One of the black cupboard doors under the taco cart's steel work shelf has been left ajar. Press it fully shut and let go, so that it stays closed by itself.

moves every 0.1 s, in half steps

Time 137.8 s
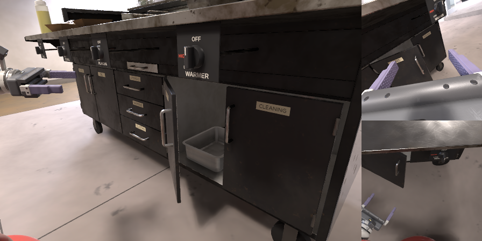C521 R416527403599507512511515402110e374487318

R502500501500500500494
R507518507498498506500
R515544521494496515490
R524574532490496525500
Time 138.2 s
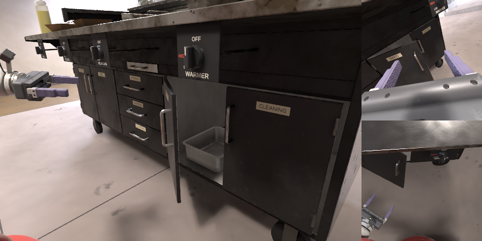C521 R418533406598514514512513402094e375486320

R531594542488494531489
R535604547488492533500
R538606547488492533487
R538604547489492532500
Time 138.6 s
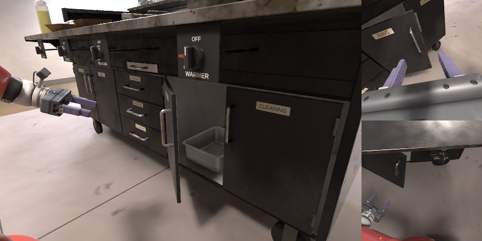C521 R425554415592537516514507401070e379486331

R539602545491492530485
R539602545490492527500
R540600544490492525480
R543598543491494523500
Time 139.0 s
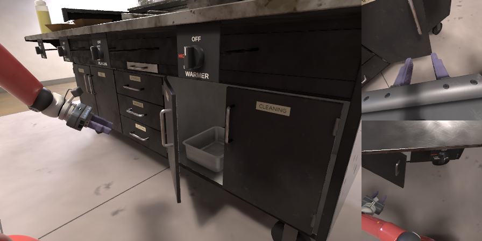C521 R433576425582555516518503402035e386487346

R546594543493494520472e553522573
R550592543494492515500
R553592543495492514478
R557588544497494510500
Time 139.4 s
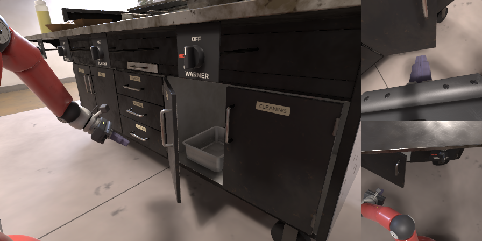C521 R444596434574565517522500402000e398493362

R561584542497496508500
R566580538499496504500
R571576539500494503500e560552558
R572568537e558552549
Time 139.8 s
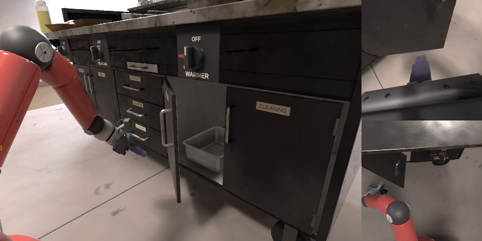C521 R458613443572567518525499403000e409504377

R571558531500496503500
R561544524
R550530519
R531516512
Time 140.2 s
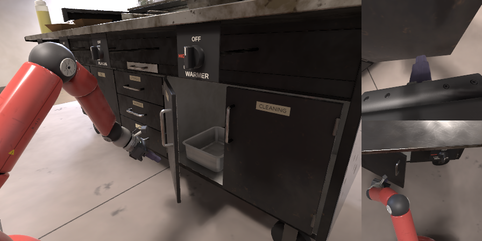C521 R470622448571568519526500404000e418512384

R514506505
hold
hold
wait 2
R498496499
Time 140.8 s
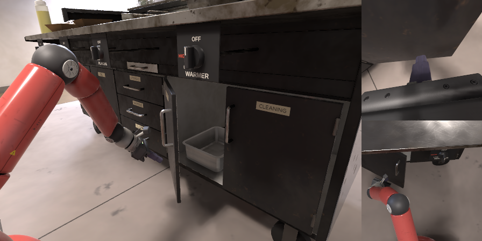C521 R471622449571568519526500404000e419514385

hold
R498496499
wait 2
R503498500
R519498504
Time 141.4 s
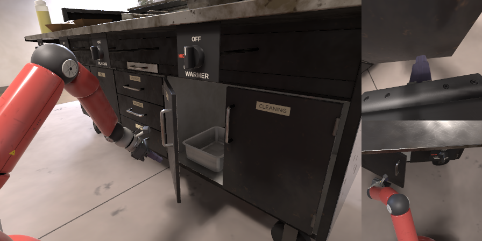C521 R471622449571568519527500404000e419513384

R537500507
R546502508501500498500
R549502511
R555500512500494497500e530518499
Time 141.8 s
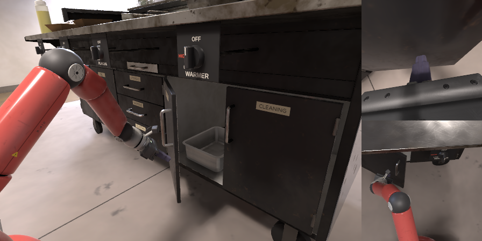C521 R481622451571567520527500404000e422516385

R565498512501486496500
R570498516502482497500
R570498519502480497500
R567498523502480497500
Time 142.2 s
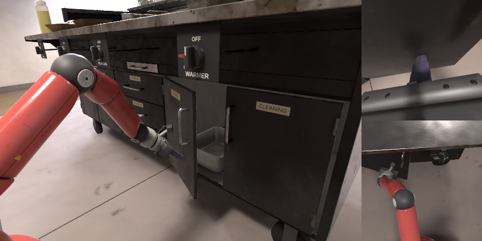C521 R495623455570565529539500408000e429519384

R566498525502480497500
R562498530502478497500
R561498532502478497500e539532494
R554498531502482497500e535532496
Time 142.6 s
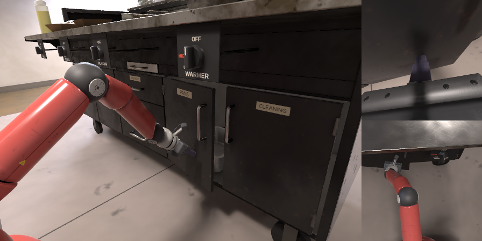C521 R508623462566564540552500415000e436525383

R543498529502486497500e527528500
R531496525501488498500e519524504
R525496520501490498500
R518498516501492498500
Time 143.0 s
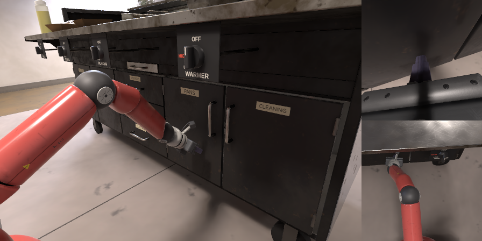C521 R515623467563563546559500419000e440530384

R512498511501494498500
R505498506
hold
hold
R487496491500500500500
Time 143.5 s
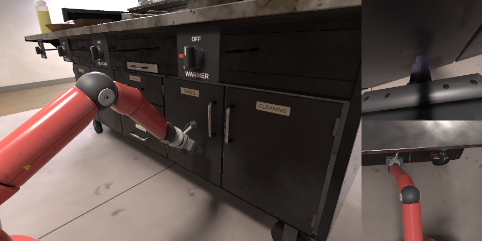C521 R515623467562563547561500421000e441531383

R470496473499500502540
R448492455498500503540
R438488446496500505540
R433482442496500505540
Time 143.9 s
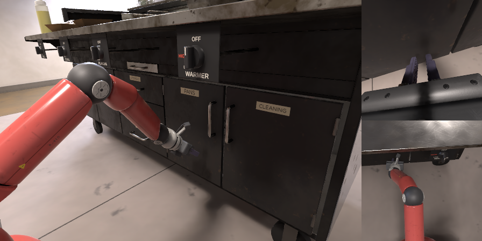C521 R507621459561565546561500421026e439523377

R432478441496500505540
R432472444496500505540
R433470449495502506540
R443472456496502505540
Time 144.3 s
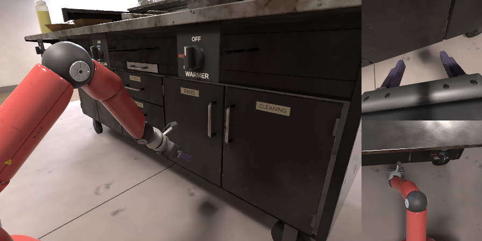C521 R493616448559568544561500420084e432511369

R457476467498500503500
R477486481
R490494493499500502500
hold
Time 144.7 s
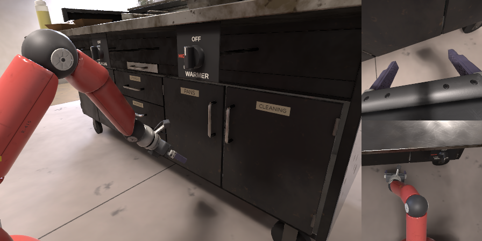C521 R487613443557569544561500420109e428506366

hold
hold
hold
hold
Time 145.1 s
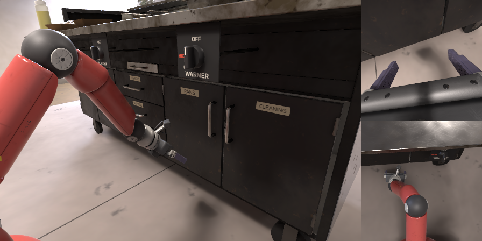C521 R487613443557569544561500420109e428506366

hold
hold
hold
hold
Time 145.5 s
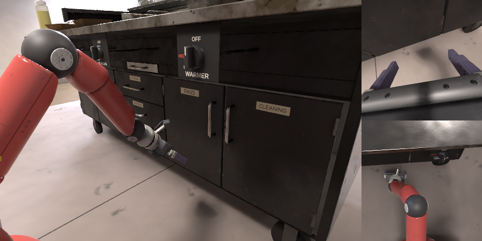C521 R487613443557569544561500420109e428506366

done
